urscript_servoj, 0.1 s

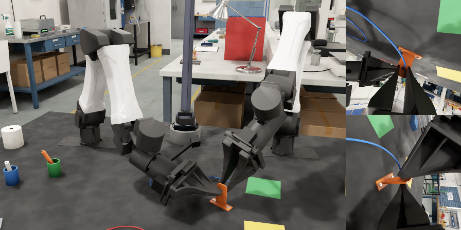R joints 40 29 131 -47 67 85, 357 94 40, 39 85 -36, 23 29 93, 0. L joints 23 -9 142 3 68 -1, 340 117 46, 46 -59 -66, 61 76 -25, 16. Camera 968 61 433, -94 -10 -34, -11 99 0
servoj([0.7052, 0.5023, 2.2898, -0.8182, 1.1649, 1.4876]) # right
rq_move(255) # right
servoj([0.3940, -0.1616, 2.4814, 0.0467, 1.1948, -0.0182]) # left
rq_move(202) # left

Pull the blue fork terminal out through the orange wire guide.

servoj([0.7052, 0.5023, 2.2898, -0.8183, 1.1649, 1.4885]) # right
rq_move(203) # left
